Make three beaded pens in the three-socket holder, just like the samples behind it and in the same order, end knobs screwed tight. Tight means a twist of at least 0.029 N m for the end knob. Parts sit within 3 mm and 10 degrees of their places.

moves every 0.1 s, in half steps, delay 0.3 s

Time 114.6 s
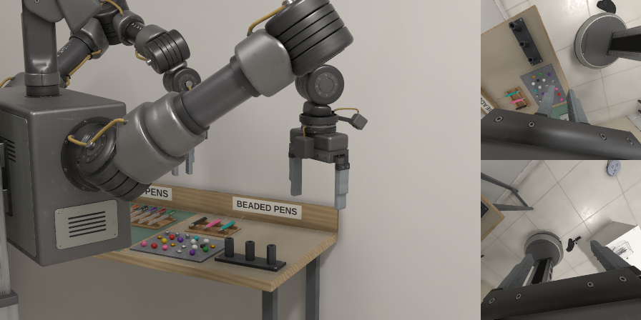C512 R535594586500600500559500419110e525514526 L465606686497600502417499444025e421516721

L503554588502422504500
L503554588502422504500
L503554588502422506500e490546528
L503554588502422506500e492544524
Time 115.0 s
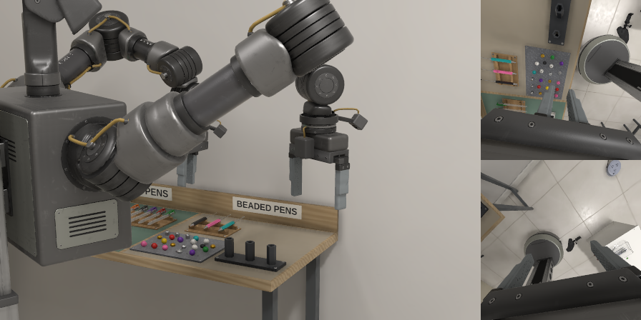C512 R535594586500600500559500419110e525514526 L466617704493600500458497409025e419527729

L505552586502424504500
L505550584502424504500
L507550584502422504500
L507548584502422504500
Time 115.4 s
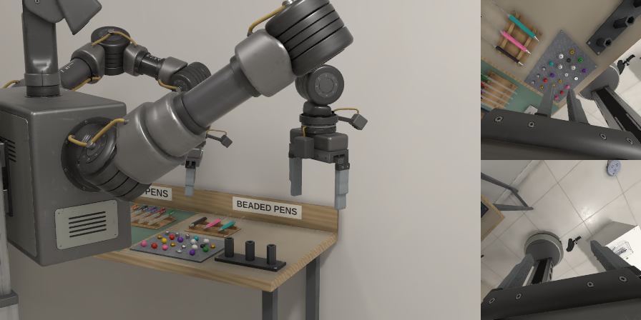C512 R535594586500600500559500419110e525514526 L466626720490599497505497400025e417534733

L511546584500426504500
L513544586500430504500
L517544590500440504500
L517544592498450504500
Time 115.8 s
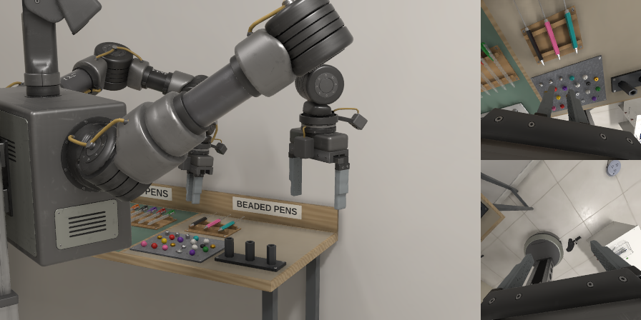C512 R535594586500600500559500419110e525514526 L467636736490599492555499417025e417544737

L517536578498462504500
L515524558498474502500
L510510530500486500500
L506502510
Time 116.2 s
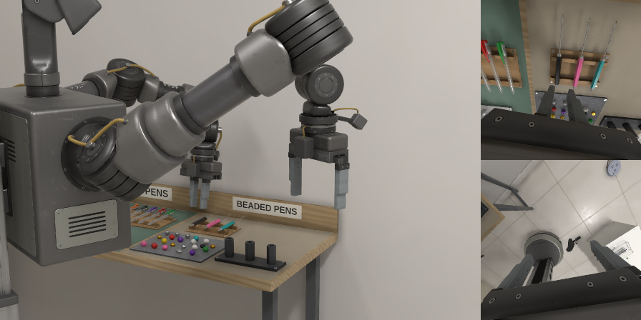C512 R535594586500600500559500419110e525514526 L470645754491599486583500445025e423555735

hold
L500500500
hold
L500508500
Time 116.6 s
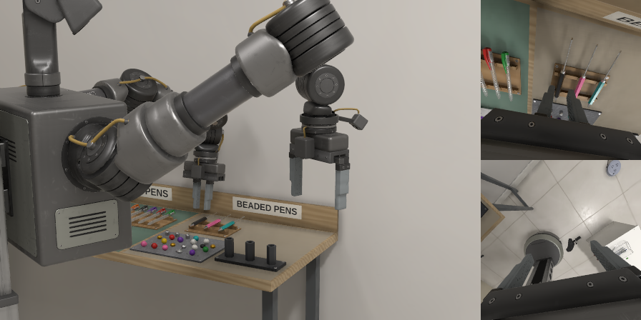C512 R535594586500600500559500419110e525514526 L472647759492598485588500453025e431561731

L498520500
L496532500
L496536500
L496536500
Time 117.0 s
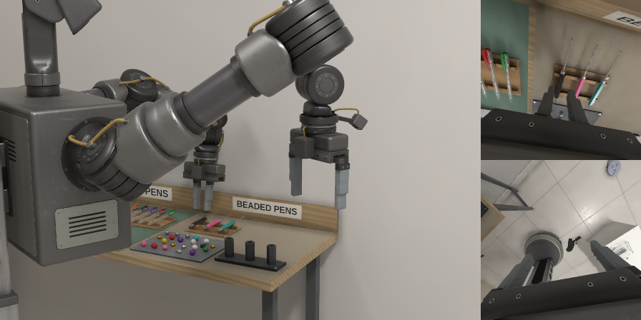C512 R535594586500600500559500419110e525514526 L472648760492598485588500452025e431562731

L498530500500498500500
L498522500
L500510500
hold
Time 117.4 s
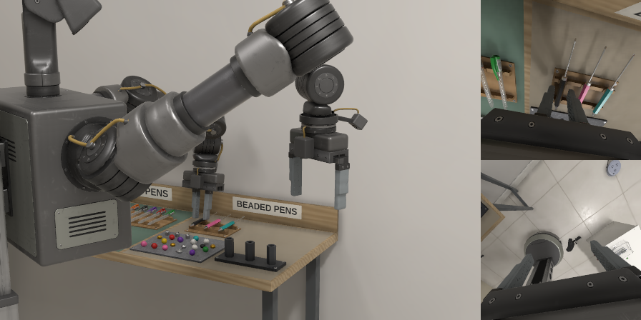C512 R535594586500600500559500419110e525514526 L471655760491598485588500452025e431566731

L500500500
L500500500500500500484
hold
hold
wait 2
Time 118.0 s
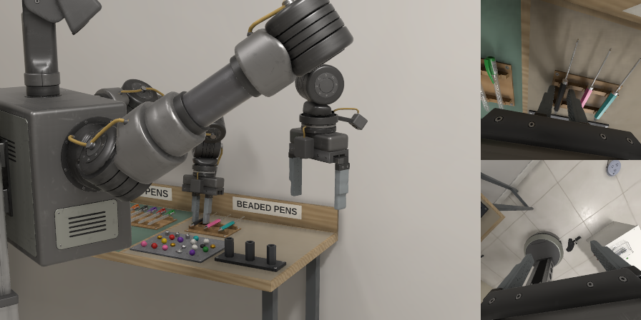C512 R535594586500600500559500419110e525514526 L471657760492598485588500453025e431568731

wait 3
L502476494500502496500
L504454486502506492500
L516440470506518478500
L528444450512528464500
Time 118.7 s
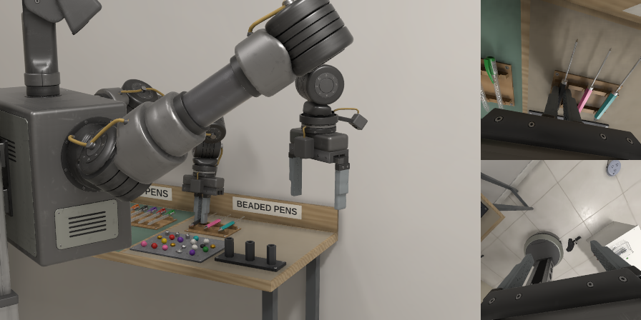C512 R535594586500600500559500419110e525514526 L471657760492598485588500453011e431568731

L541444434514534452500
L549444424514538448500
L553446420514538446500
L555446416514538446500
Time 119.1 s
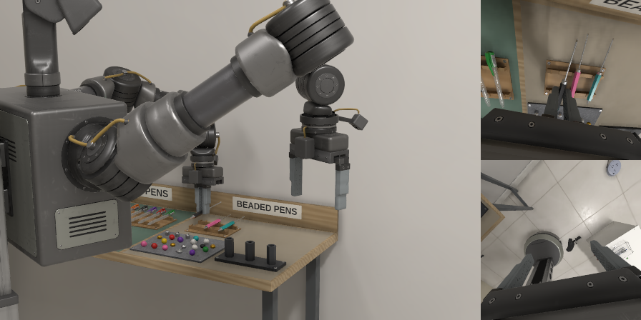C512 R535594586500600500559500419110e525514526 L474648754503599489582491444011e417559739

L551446416514538446500
L551446416514540446500
L549450416516540448500
L551454414516540448500
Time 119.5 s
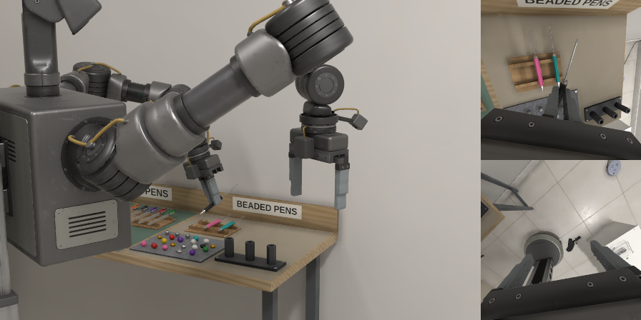C512 R535594586500600500559500419110e525514526 L484637739536593495559473424011e400557746

L549464414514540448500
L549470414514540446500
L549480416514540446500
L549488416514538446500
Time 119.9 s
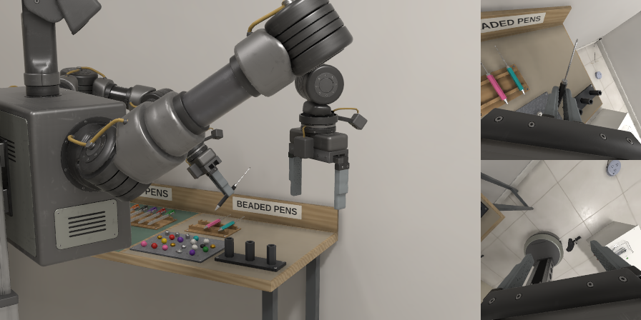C512 R535594586500600500559500419110e525514526 L494626722564576490525467409011e392560749

L553502406516538448500e530578488
L559514397516536450500e548582480
L559530395514536452500e562590469
L555540404512532456500
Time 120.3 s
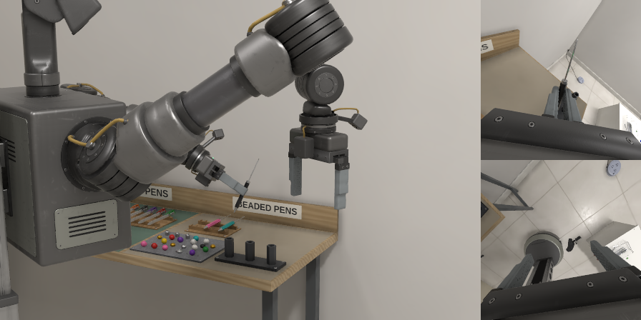C512 R535594586500600500559500419110e525514526 L505621703584547475485476404011e392576748

L541542424510526464500
L530534446508518474500
L516522472504510486500
L506510488
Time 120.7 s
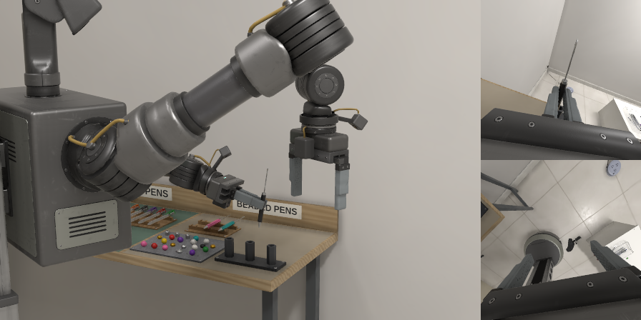C512 R535594586500600500559500419110e525514526 L516626684588524458458494409011e404592742

hold
hold
hold
L498512500
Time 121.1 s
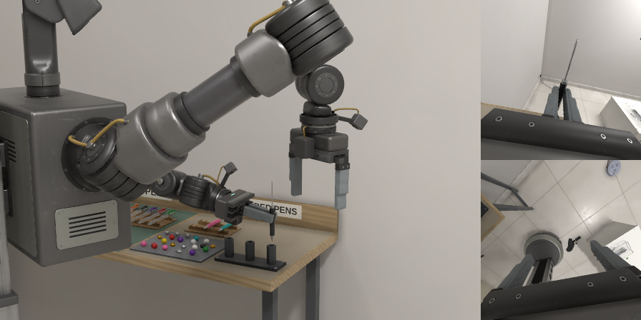C512 R535594586500600500559500419110e525514526 L519630679587517453453500412011e407596740

L498522500
L500528500
L500526502
L500526500
L500526500500500502500
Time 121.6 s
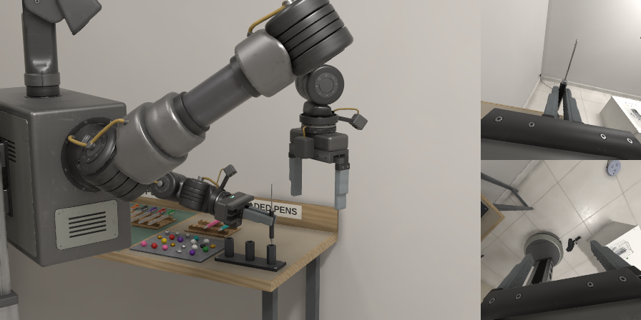C512 R535594586500600500559500419110e525514526 L519633679587518453453500412011e407599739

L500524500504500508500
L500522500508500516500
L500518500512500520500
L500520502514500522500
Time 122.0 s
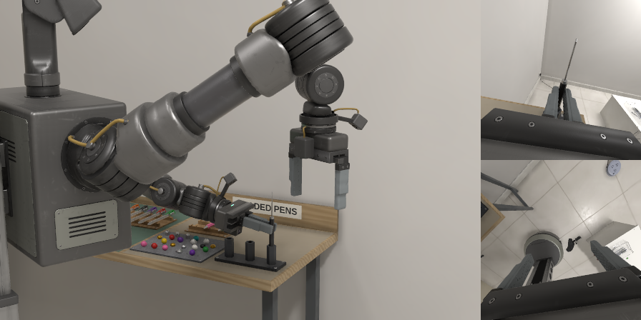C512 R535594586500600500559500419110e525514526 L519637679587518453452500412011e407601738

L498524502512500522500
L500520502510500516500
L500512502506500510500
hold
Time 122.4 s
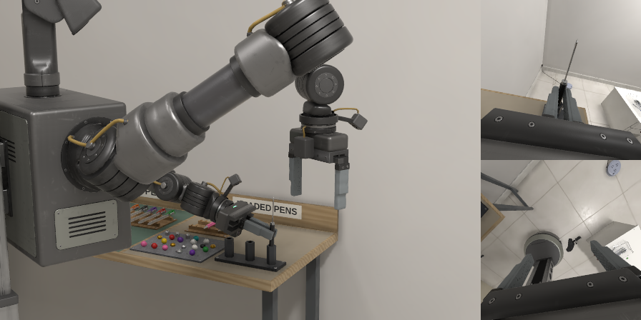C512 R535594586500600500559500419110e525514526 L519641679583533455452500412011e410595738

hold
L500502502500500502513
hold
hold
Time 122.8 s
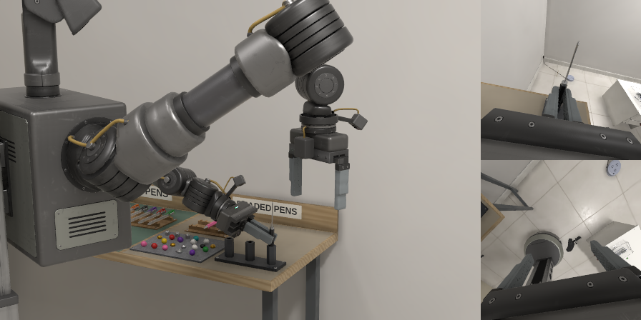C512 R535594586500600500559500419110e525514526 L519643679581539456452500412011e411593739

hold
L498496500
L482486508500496502500
L466478524498492506500e468470522
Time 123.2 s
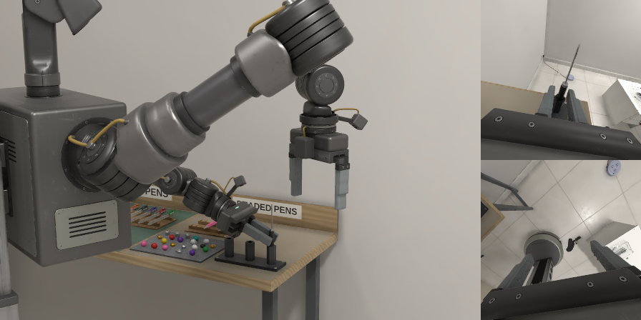C512 R535594586500600500559500419110e525514526 L519644679581539456452500412024e411593739

L456476556496486514500
L457484586494480520500
L463496610492476526500
L471504620490472528500
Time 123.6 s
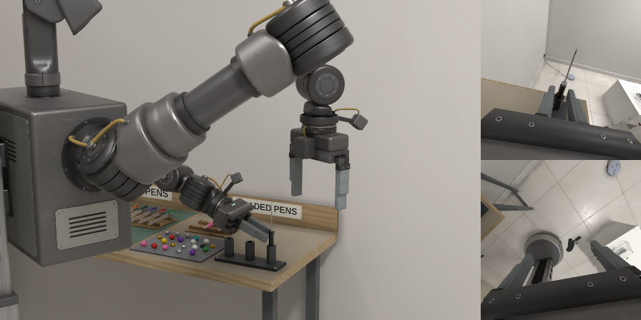C512 R535594586500600500559500419110e525514526 L516642681581541458455499411024e409591741

L475510620490470530500
L475510616490468534500e478454512
L477510598490464540500e500448506
L479512582488458544500e518450500
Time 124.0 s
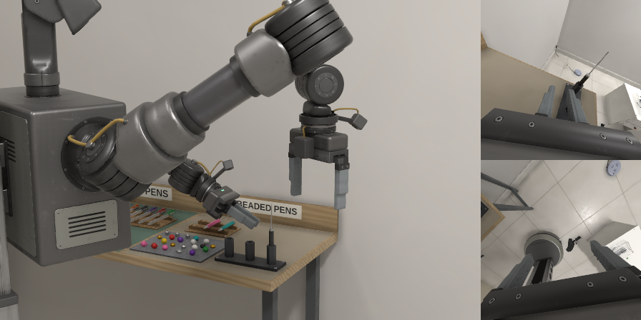C512 R535594586500600500559500419110e525514526 L508640701580551468470488405024e398582746

L479514570488454546500
L479514568488452548500
L479512564488454548500
L477512562486454548500
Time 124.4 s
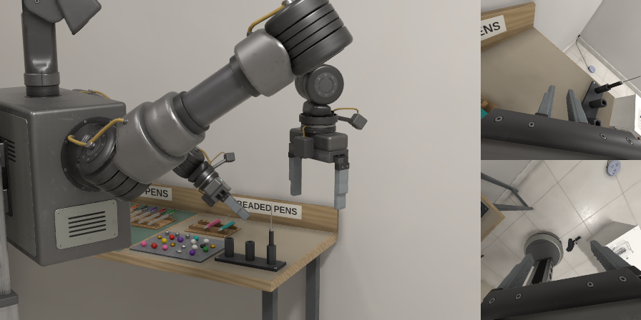C512 R535594586500600500559500419110e525514526 L503642721570569482499476403024e397574747

L477510558486454548500
L478510552486454548500
L478510546486454548500
L480508540488454548500
